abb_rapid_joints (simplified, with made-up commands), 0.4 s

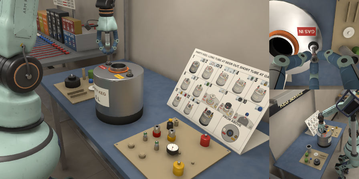R joints -19 -1 112 -4 59 -39, 358 121 265, 0 0 -100, 50 87 0, 13, tips 0 -14 146, 13 7 147, -12 7 147. Torso joints 222. Base. Camera -136 -755 556, 53 73 -43, 81 -59 1
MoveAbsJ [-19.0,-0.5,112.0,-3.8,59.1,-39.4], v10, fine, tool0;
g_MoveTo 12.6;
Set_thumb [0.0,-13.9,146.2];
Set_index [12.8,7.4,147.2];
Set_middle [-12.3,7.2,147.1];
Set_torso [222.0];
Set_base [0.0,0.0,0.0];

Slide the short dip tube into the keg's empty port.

MoveAbsJ [-18.9,0.0,113.0,-3.8,57.6,-39.5], v20, fine, tool0;
g_MoveTo 0.1;
Set_thumb [0.0,-9.4,144.1];
Set_index [3.0,4.0,142.8];
Set_middle [-2.6,3.3,142.3];
